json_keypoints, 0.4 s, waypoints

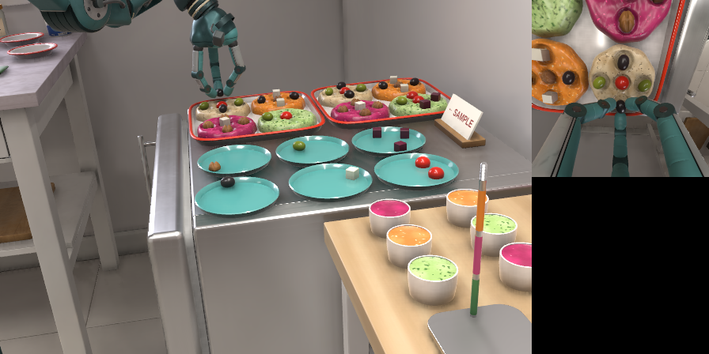R 341 449 898, 0 0 -100, -98 21 0, 15, tips 0 -16 152, 15 9 152, -13 8 152. Base. Camera 601 -752 1235, -14 90 -41, 99 11 -8
{"arm": {"points": [341.3, 449.4, 1017.9, 358.7, 445.7, 897.9, 324.0, 453.1, 897.9], "thumb": [0.0, -16.0, 152.3], "index": [14.7, 8.5, 152.0], "middle": [-13.1, 7.5, 152.4]}, "base": [0.0, 0.0, 0.000]}

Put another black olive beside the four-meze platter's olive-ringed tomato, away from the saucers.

{"arm": {"points": [341.2, 450.5, 1007.9, 352.0, 448.2, 887.9, 331.0, 452.5, 887.9], "thumb": [0.0, -13.3, 151.0], "index": [12.5, 5.4, 150.8], "middle": [-9.0, 5.1, 150.3]}, "base": [0.0, 0.0, 0.001]}
